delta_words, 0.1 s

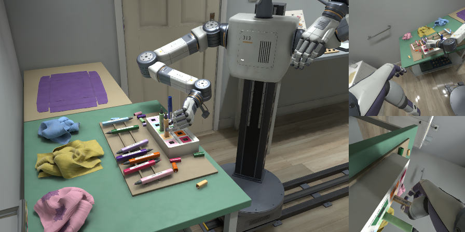R -25 559 1022, -90 35 -26, 29 4 -96, 4, tips 16 34 124, 16 61 125, 7 45 64, -10 42 58, -22 41 52. L 434 294 1011, 0 98 21, 79 -12 59, 96, tips 15 12 123, 21 -106 124, 4 -106 125, -13 -107 122, -28 -104 102. Base. Camera 1456, 0 45 89, 100 0 0

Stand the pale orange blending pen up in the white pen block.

R right 0 close 1t501499500i500501500m500500500r500499500l501499501 L right 0 B500500500
